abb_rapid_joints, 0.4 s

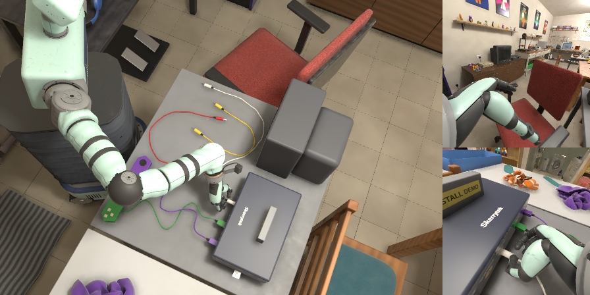R joints 84 85 -91 100 -146 96 -31, 529 -485 49, 52 -8 -85, -53 -81 -25, 6, tips 14 27 90, 15 52 91, 5 37 57. L joints 7 85 18 134 80 -60 113, 480 280 235, 36 -67 -65, -89 -45 -3, 81, tips 13 10 103, 18 -89 104, 3 -89 105. Torso joints 184. Base. Camera 398 -811 1305, 10 38 -92, 99 -13 5
T_ROB_R: MoveAbsJ [83.8,85.2,-91.5,100.2,-146.1,96.0,-31.3], vmax, fine, tool0;
T_ROB_R: g_MoveTo 5.6;
T_ROB_R: Set_thumb [13.7,26.5,90.1];
T_ROB_R: Set_index [14.8,52.4,91.4];
T_ROB_R: Set_middle [5.4,37.0,57.4];
T_ROB_L: MoveAbsJ [7.2,85.1,18.0,134.0,79.8,-59.8,113.4], vmax, fine, tool0;
T_ROB_L: g_MoveTo 80.6;
T_ROB_L: Set_thumb [12.7,10.3,103.3];
T_ROB_L: Set_index [17.8,-89.0,104.3];
T_ROB_L: Set_middle [3.4,-89.5,105.3];
Set_torso [183.7];
Set_base [0.0,0.0,0.0];

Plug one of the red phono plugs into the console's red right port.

T_ROB_R: MoveAbsJ [81.7,96.0,-87.4,106.9,-134.7,82.6,-40.0], vmax, fine, tool0;
T_ROB_R: g_MoveTo 13.9;
T_ROB_R: Set_thumb [13.9,20.5,91.1];
T_ROB_R: Set_index [13.8,57.4,91.4];
T_ROB_R: Set_middle [5.4,36.7,62.2];
T_ROB_L: MoveAbsJ [7.4,85.1,17.8,133.9,79.7,-59.7,113.4], vmax, fine, tool0;
Set_base [-0.1,0.1,0.0];
